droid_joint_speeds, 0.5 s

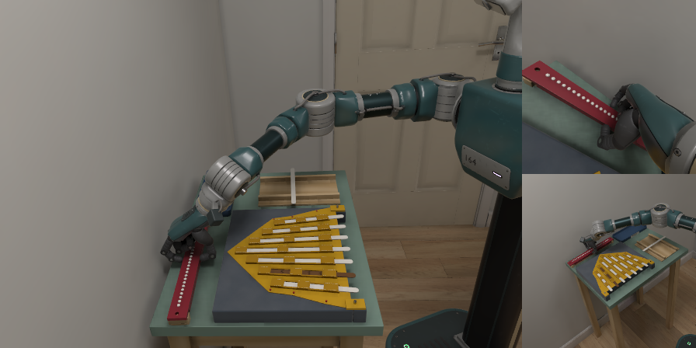R joints 90 18 -98 52 -117 63 -116, 771 -101 866, 0 4 -100, 94 -34 -1, 24, tips 17 19 107, 17 72 108, 7 45 63, -10 43 56, -22 42 51. Torso joints 597. Base. Camera 813 617 1472, -25 -83 -49, -94 33 -7

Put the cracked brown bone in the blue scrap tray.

[0.00, 0.00, 0.00, 0.00, 0.00, 0.00, 0.00, 0.70, -0.001, -0.003, 0.000, -0.001, 0.005, -0.001, 0.000, -0.002, 0.020, 0.000, -0.008, 0.014, 0.001, -0.005, 0.015, 0.000, 0.000, 0.000, 0.000]
